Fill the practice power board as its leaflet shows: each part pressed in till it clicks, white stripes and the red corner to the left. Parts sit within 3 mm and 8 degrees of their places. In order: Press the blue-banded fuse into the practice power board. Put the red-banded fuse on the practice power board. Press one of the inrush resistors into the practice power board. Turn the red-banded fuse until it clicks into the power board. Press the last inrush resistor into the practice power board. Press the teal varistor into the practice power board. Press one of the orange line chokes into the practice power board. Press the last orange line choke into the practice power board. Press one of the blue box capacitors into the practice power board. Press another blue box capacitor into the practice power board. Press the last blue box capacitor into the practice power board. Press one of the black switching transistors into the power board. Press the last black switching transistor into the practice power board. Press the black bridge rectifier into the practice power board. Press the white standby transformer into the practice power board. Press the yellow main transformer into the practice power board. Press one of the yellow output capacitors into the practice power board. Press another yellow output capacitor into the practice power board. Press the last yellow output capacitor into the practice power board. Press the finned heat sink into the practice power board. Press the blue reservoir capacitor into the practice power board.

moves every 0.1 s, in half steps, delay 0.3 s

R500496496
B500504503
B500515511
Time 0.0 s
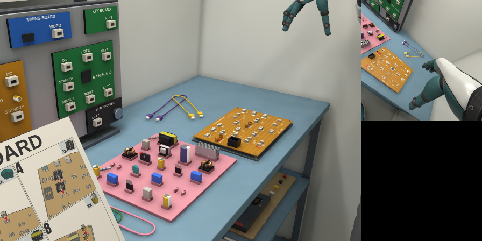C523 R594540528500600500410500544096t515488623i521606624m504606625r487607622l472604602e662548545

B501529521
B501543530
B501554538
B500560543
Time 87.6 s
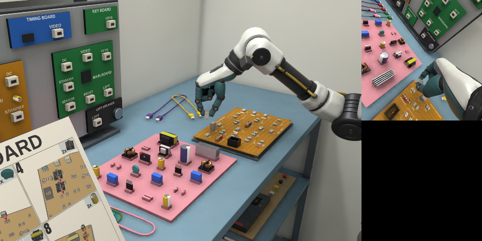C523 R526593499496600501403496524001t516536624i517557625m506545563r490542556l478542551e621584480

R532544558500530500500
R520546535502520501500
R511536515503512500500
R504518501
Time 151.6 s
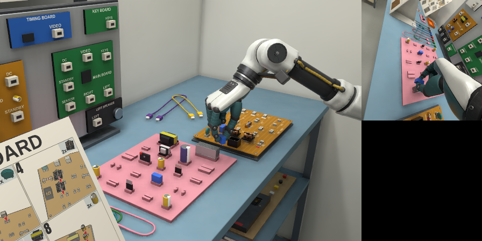C523 R533596466497600499407496463000t515537624i516559625m507545563r490542556l478541551e628573458

R538498548500536500500
R539498549500538500500
R539498549503538500500
R538498551503538500500
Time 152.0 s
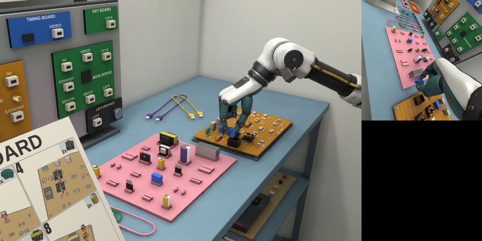C523 R541596478496600499400496492000t515537624i516559625m507545563r490543556l478542551e641569467

R537500550500538500500
R537502550500538500500
R538506551500538500500
R538508551500538500500
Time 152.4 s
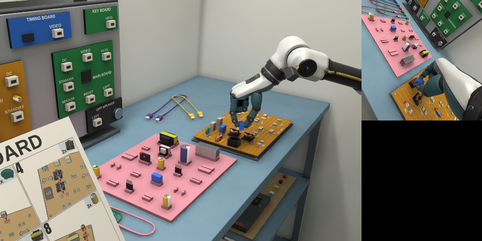C523 R548596487496600500401496515000t515537624i516559625m507545563r490543556l478542551e653562475

R538516551501538498500
R536522547501536498500
R527532536500530500500
R519534524500522500500
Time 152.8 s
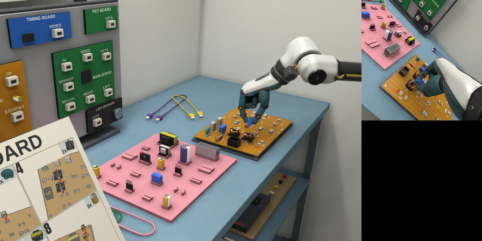C523 R556598498496600501409496541000t515537624i516559625m507545563r490543556l478542551e661554481

R508526509t502511496
hold
R498498499503500500500
hold
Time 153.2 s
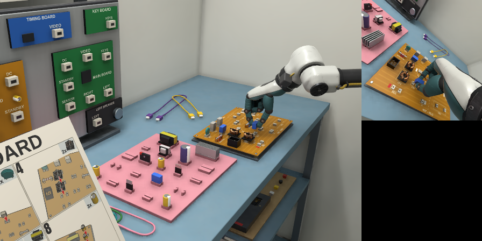C523 R561605504497600501417497555000t515537624i516559625m507545563r490543556l478542551e663555479

hold
hold
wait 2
R498498499
R496498499
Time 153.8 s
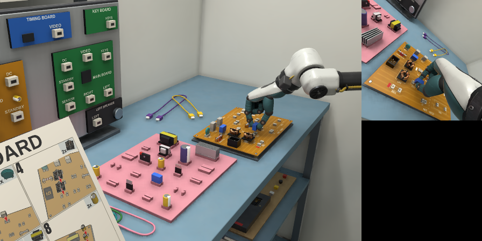C523 R561605504497600502417496555000t516537624i516559625m507545563r490543556l478542551e663556478

hold
R498498499
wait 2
R500500497503504503500
R501502496506506505500
R501504496505506504500
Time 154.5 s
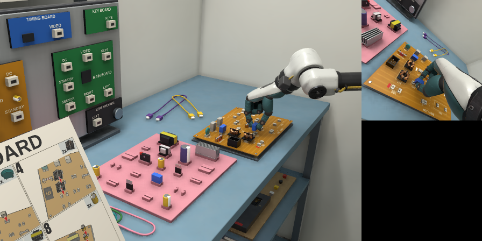C523 R560605504497600502417496555000t516537624i516559625m507545563r490543556l478542551e663556478

R500502497
R498502499
R498502499
R500502497
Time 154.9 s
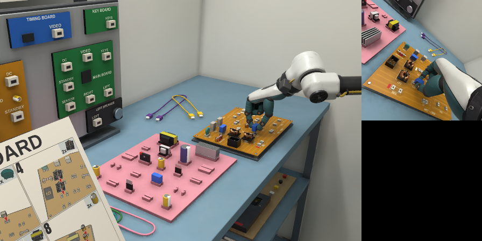C523 R561606504495600505419493558000t516537624i516559625m507545563r490543556l478542551e663559475

R500502497
hold
hold
R498500499
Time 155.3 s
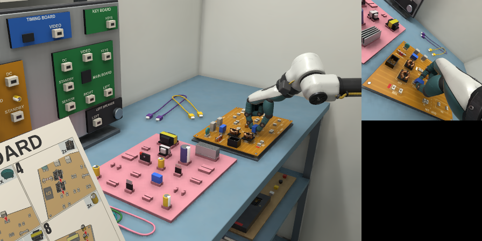C523 R561607504494600505419493558000t516537624i516558625m507545563r490543556l478542551e663559475

hold
hold
hold
hold
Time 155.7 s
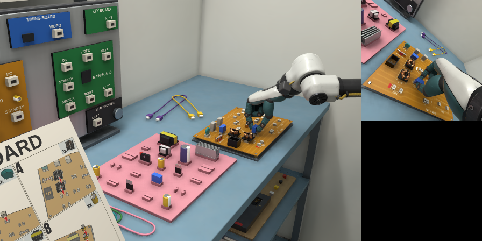C523 R561607504494600505419493558000t516537624i516559625m507545563r490543556l478542551e663559474

R500504497
R500508497
R498510499
R500512500
R500512500t503511497
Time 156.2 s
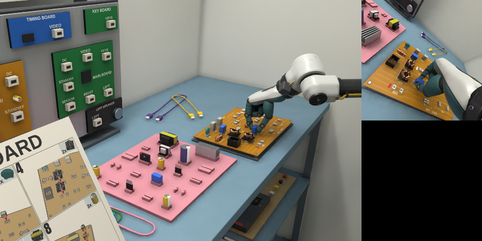C523 R561608504494600505419492558000t516537624i516559625m507545563r490543556l478542551e663560474

R500512500
hold
hold
R500502497
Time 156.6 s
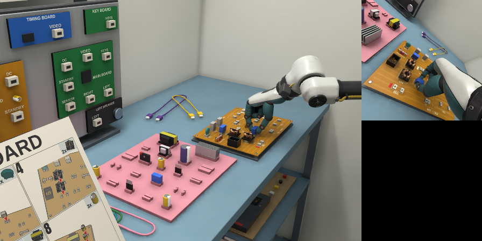C523 R561609504494600505419492557000t516537624i516558625m507545563r490543556l478542551e663561473

R500498497
R498496499
R498494499
R498494499
R498494499
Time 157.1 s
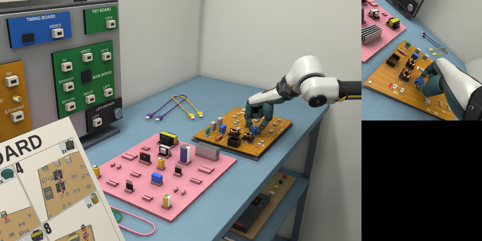C523 R561608504494600505419493558000t516537624i516559625m507545563r490543556l478542551e663560473

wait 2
Rt501506498i500495498
R500496497t500501500i499500500
Rt500498500i500502500
Rt500496500i500504500
Rt500495500i500504500
hold
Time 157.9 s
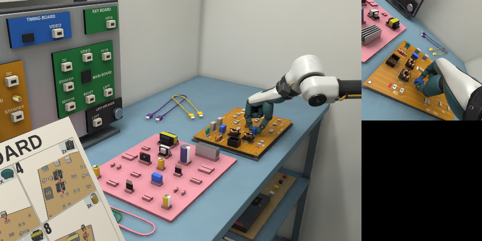C523 R561608504494600505419493558002t516535624i516560625m507545563r490543556l478542551e663560474

Rt500496500m500498503r500498504l501498502
R498498499t500497500i500501500m500499504l500499503
R498496499t499497500m500499508r500498507l501498506
R498494499i499501500r500500504l500499504
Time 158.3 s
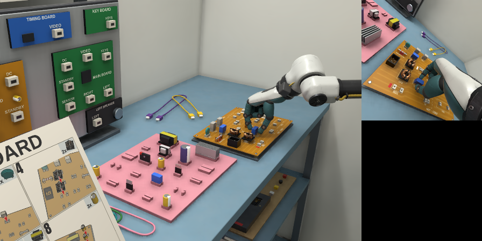C523 R561608504494600505419493558009t516531624i516564625m507545563r490543556l478542551e663560474

R495480493500496500500r500500503
R488462487500490500500m499500502r500500502l500500502
R474450475500480500500m499500502r500500502
R458452459500472500500r500500502
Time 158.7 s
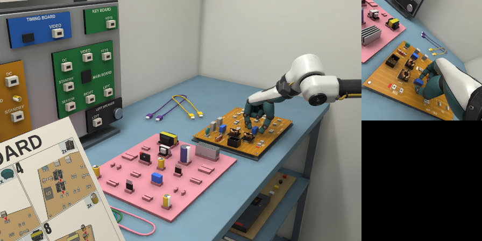C523 R560606503494600505418493556012t515528624i515565625m507544571r490541563l478539557e663559475

R446462449498464499500m500500502r500500502l500500501
R441474442498462499500m500500502
R440484444498462499500r500499501l501500501
R443490444500462500500
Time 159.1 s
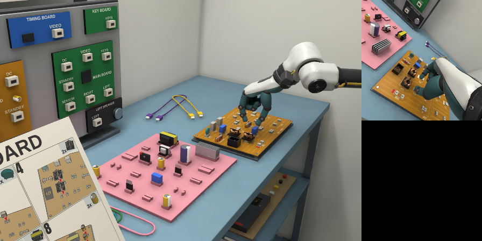C523 R553598497494600503409493541012t515528624i515566625m506543573r490541565l478540558e658560476

R442494445500460500500
R443496444500462500500
R441496442498462499500
R441496442498462499500
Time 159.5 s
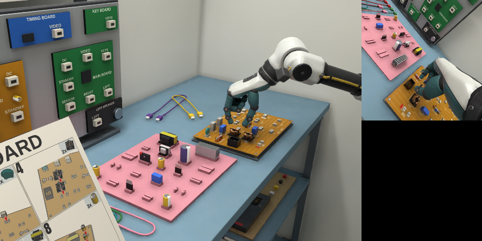C523 R542596486494600502401494515012t515528624i515566625m506543574r490540566l479540559e645569467

R443496444500462500500
R443496444500462500500
R444496445500462500500
R444496445500462500500
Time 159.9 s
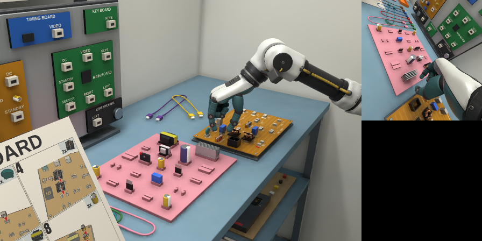C523 R530596474495600499401495489012t515528624i515566625m506543574r490540566l479540559e628574457

R443498444500462500500
R443496444500462500500
R444496445500462500500
R446498443500462500500
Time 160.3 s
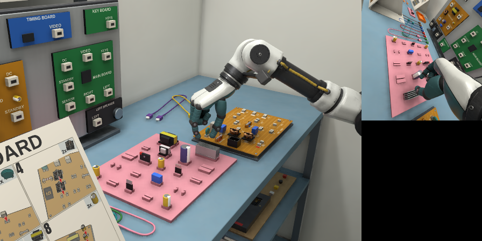C523 R516596462496600498409495459012t515528624i515566625m506543574r490540566l479540559e612573449

R444500442500462500500
R444502445501462498500
R444508445503462500500
R444516445502462501500
